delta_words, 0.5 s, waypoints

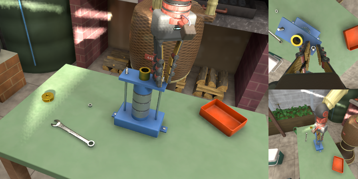R 101 342 501, -1 100 0, 96 1 27, 19. Camera 547, 4 62 79, 100 -6 0

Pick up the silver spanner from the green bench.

R right 1 ccw 4 close 10
